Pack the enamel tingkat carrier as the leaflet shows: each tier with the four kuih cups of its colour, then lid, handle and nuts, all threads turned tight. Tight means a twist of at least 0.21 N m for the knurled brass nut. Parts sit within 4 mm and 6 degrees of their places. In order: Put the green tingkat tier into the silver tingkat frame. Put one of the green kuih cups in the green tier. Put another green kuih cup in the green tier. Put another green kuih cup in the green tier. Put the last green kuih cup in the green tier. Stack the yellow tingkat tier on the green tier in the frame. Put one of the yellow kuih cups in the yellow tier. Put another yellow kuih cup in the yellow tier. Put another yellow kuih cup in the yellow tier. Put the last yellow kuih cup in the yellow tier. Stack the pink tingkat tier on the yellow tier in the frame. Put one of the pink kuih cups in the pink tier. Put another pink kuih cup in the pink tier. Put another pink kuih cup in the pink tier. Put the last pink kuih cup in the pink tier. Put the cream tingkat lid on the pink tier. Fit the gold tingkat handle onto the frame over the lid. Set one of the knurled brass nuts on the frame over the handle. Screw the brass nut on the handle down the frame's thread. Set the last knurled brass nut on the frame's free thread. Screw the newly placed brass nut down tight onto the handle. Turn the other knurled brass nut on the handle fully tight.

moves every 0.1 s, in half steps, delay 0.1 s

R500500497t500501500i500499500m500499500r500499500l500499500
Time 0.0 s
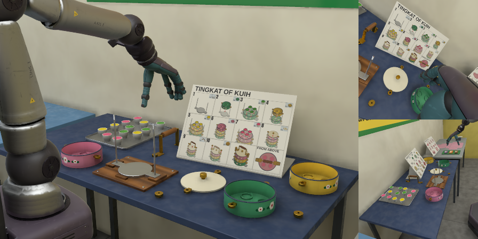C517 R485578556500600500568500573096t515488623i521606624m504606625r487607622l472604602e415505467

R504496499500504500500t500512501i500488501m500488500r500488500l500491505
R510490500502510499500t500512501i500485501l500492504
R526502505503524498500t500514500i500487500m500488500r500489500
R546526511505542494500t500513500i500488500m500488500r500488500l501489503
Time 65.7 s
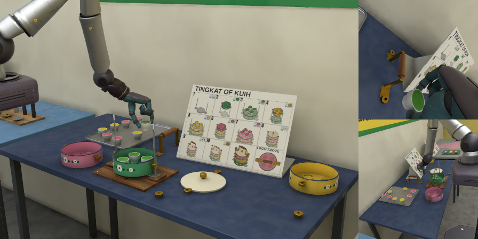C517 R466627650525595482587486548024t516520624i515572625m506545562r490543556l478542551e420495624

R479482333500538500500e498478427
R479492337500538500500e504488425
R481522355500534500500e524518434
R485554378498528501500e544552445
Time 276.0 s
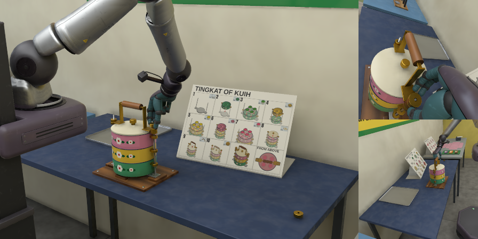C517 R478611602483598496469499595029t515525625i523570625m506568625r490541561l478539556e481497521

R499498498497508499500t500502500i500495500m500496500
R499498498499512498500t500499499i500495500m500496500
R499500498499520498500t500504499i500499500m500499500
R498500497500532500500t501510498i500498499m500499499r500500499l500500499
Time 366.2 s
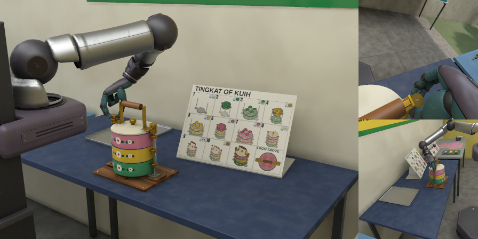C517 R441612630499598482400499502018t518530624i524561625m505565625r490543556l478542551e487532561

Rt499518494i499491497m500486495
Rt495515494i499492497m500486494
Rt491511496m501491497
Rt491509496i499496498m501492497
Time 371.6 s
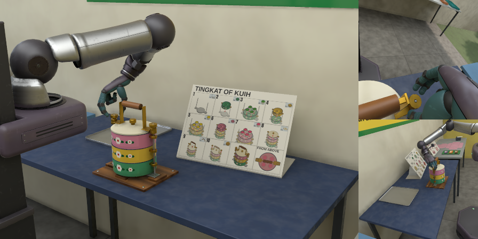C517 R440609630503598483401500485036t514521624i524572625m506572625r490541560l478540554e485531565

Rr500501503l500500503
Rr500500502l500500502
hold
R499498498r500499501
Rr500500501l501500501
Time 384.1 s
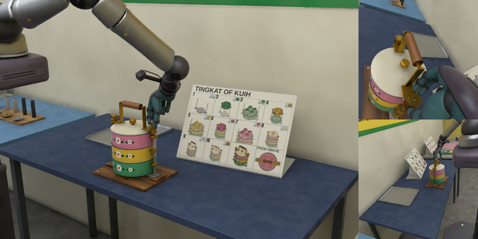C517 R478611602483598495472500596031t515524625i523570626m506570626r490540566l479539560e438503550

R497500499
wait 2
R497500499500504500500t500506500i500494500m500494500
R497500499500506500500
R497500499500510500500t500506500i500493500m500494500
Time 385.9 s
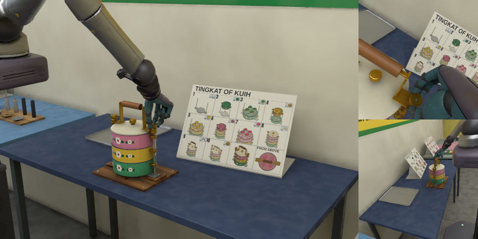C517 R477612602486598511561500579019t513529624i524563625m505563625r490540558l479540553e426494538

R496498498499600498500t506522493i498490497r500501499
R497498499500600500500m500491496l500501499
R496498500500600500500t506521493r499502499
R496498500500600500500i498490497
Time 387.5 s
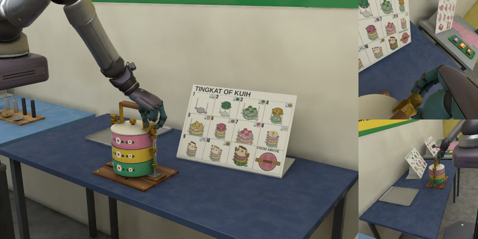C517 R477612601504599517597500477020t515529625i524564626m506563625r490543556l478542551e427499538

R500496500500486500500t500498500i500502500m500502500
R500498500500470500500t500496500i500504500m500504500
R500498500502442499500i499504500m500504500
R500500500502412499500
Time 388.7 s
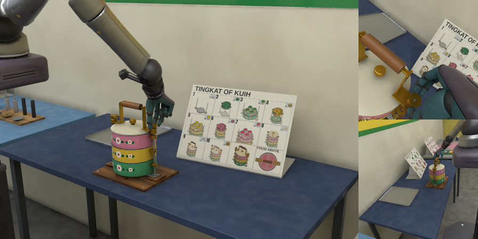C517 R478612602484599506532500595029t516525624i523569626m506568625r490541561l478541555e428496540

R497498502501418502500r500499503
R497498502500452500500
Rr500500502l500500501
hold
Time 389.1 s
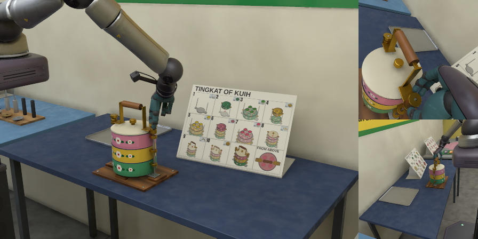C517 R478611602483599499489499599029t516525624i523569626m506569625r490540564l478541557e435502546

Rl500499501
hold
hold
Rl501499501
R497500502
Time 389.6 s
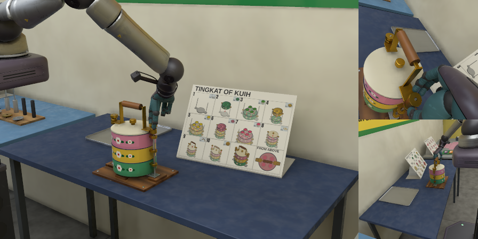C517 R478611602483599498488500599029t516525624i523569626m506569625r490540566l478540559e435502546

hold
hold
hold
R498498501
hold
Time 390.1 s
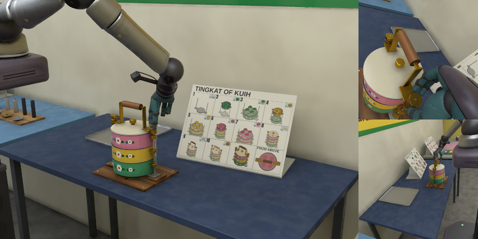C517 R478612602483599498488500599029t516525624i523569626m506569625r490540566l479539559e435502546

Rt499504500i501494500m500495500
R497500499500502500500
R497500499500504500500t500501500i500494499m500495500
R496500500500508500500t500504499m500498499
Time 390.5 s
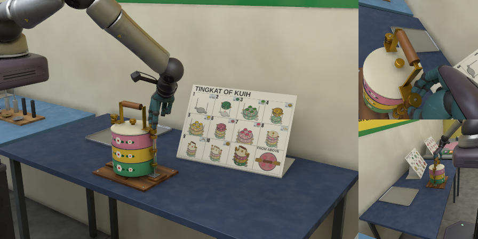C517 R478612602483599498488500599023t515526624i524565626m506565625r490540566l479539559e435502546

R497500499500510500500t501514496i499492497m500495497r500500498l500500499
R497500499500514500500t502524493i498488496m500491496r500500497l500500497
R497498499500520500500t503525492i498487496m500490496r500500497l501500497
R497498499500546500500t504525492m500490496r500500497
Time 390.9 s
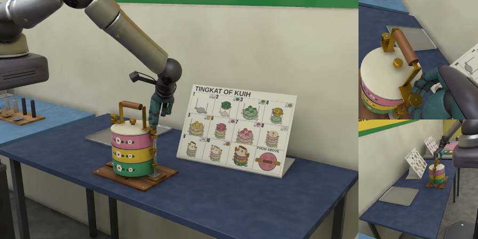C517 R478612602483598499494500600020t514528624i524563625m506563624r490540564l479539557e435502545

R497498499500572500500t504517495i498490497m500493498r500500497l501501498
R496498498500594500500t505518495l500500498
R496498498500604500500t506517495r500500497l500500498
R496498498500608500500t507520494i498491497m499492497l500500498
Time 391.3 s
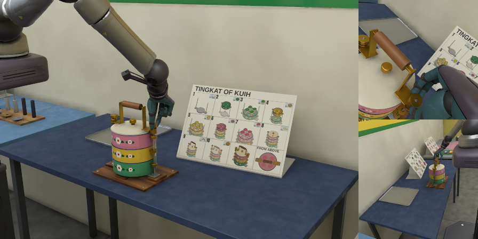C517 R477612602483598506533500594019t512528624i524562625m506563625r490540560l479540554e430498541

R496498498500610500500r500501497l500501498
R496498498500610500500t507523493i498490497m500491496l500501498
R496498498500608500500t508524491i498489496m500490495
R497498499500608500500t508524492r500501499l500501499
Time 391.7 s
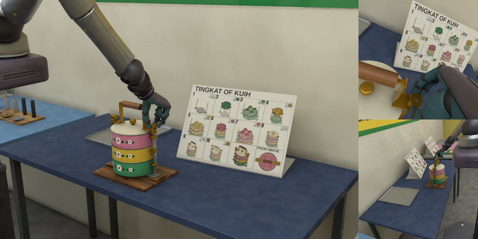C517 R477612602489598515581500558019t513528624i524562625m506563625r490541557l478541552e424493537

R496498500497602499500e506516499
R497498499497574499500m499488495r500501499
R499498498497542499500
Rt513523492r499502499
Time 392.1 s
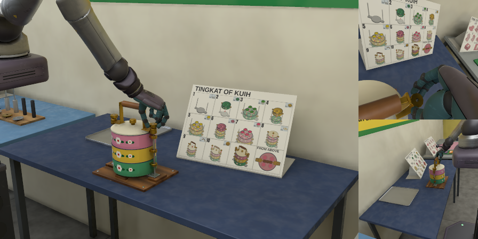C517 R477612602498598518599500511019t510529623i525561625m506565625r490542556l478541551e423495536

hold
R499500498
Rt514523492
hold
R499498498500500500500t507512497i498494498m500493498
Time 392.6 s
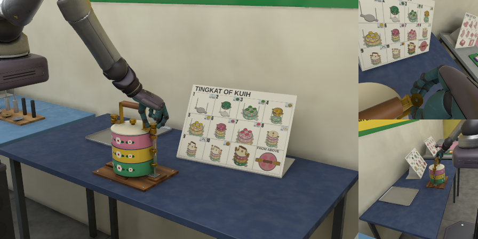C517 R477612602498598518600500507019t511529623i525561625m505565625r489543556l478541551e424495536

R501498497500496500500t499500500i500499500m500499500
R501498497500486500500t496498500i500502500m500502500
R502498496500470500500t496496500i500505500m500504500
R502498499500440500500i500504500
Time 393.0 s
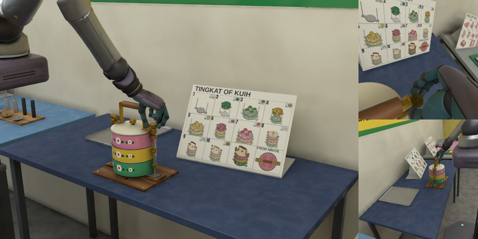C517 R477612602498598518600500509022t513527624i525562625m506566625r489543556l478541551e424495536

R504498502502406499500m500501500
R502498503500378500500t501500500i500503500r500499502l500499502
R501498502500364500500t502500500i499502500l501498502
R500500500500358500500l501499502
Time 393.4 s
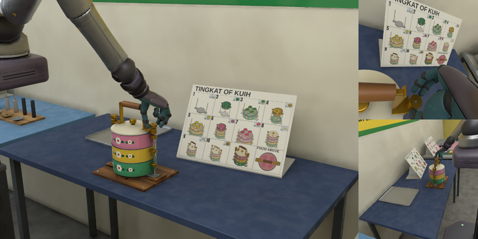C517 R478611602491598515587500550029t511523624i525567625m506569625r490543556l478541551e423493537

R498500501500356500500t501502500r500500502l500500502e553546533
R497500502500364500500l500500501
R497498502500382500500r500499501l500500501
R497498502501412502500r500499501
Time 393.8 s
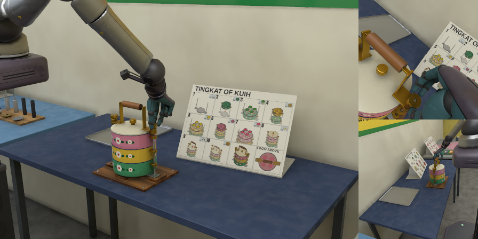C517 R478611602484599504526500597028t513525624i524568625m506568625r490542559l478540554e430498541

hold
Rr500500501l501500501
R497500499500492500500t501500500i500501500r500500502l501500502
Rm501500500r500499503l501499502
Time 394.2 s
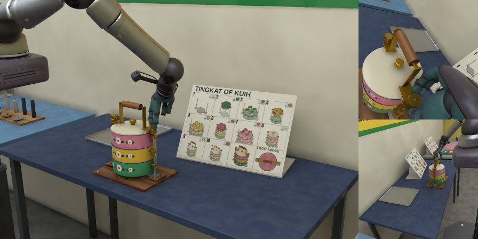C517 R478611602482598498488500599028t513525624i524568625m506568625r490541560l478540555e435502546

Rt502500500r500499503l501499503
Rt502505500i499496500m500495500r500499504l500499503
R496500500500504500500m500495500r500500503
R496500500500506500500t501500500i500496500m500495500
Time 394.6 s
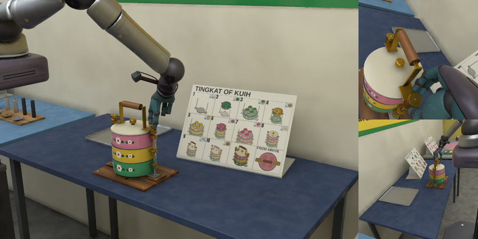C517 R478612602483598498487500599026t514526624i524568625m506567625r490540564l479539558e436503546

R494500501500510500500t501501500i500501500m500499500
R496500500499512498500t501511497i499497499m500496498r500500499
R496500500499514498500t502522494i499492498m500492497r500500497l501501498
R496498500500518500500t503527491i499488497m499489495l501501497
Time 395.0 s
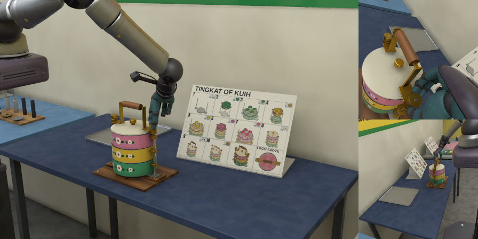C517 R478612602483598499491500600023t514527624i524565625m506564625r490540566l478539559e435502546

R496498500500528500500t504526491r500500497
R496498500500540500500t505526491m500488495r500500497l501500498
R496498500500548500500i498489496r500500497l501500498
R498498501500550500500r500500497l500500498
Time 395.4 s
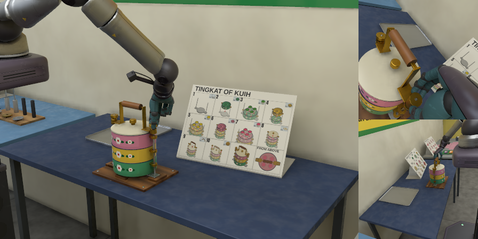C517 R478612602483598501505500600019t513529624i524563625m506563625r490540562l479539556e433500544

R498498501500538500500
R498498501t509525491i498491497r500501497l500500498
hold
Rt511524492l500501498
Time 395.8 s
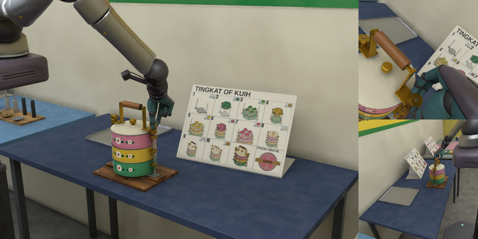C517 R477612602483598504527500596019t510529624i525562625m507564625r490540559l479540554e430498541

hold
Rt512523492r500501499l500501499
R498498501500500500500t506512497i498496499m499494498
R501498502500498500500t499500500i500500501m500499500r500500501l500499501
R501498502500486500500t499498500i500502500m500502500r500499501l500499501
R501498502500470500500t499497500i500504500m500504500
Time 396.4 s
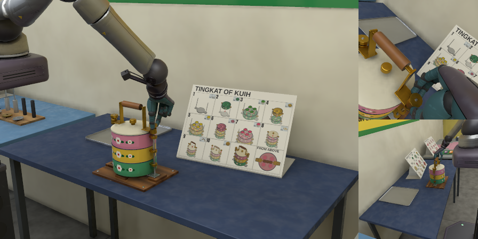C517 R477612602483598504527500596022t510527624i525563626m507565626r490541557l478540552e430497541

R498498501500464500500t500498499i500504499
R498498501500470500500
R498498501500482500500t502499500i500501500m500501500r500500502l501500502
Rt503499501r500500504l501499504
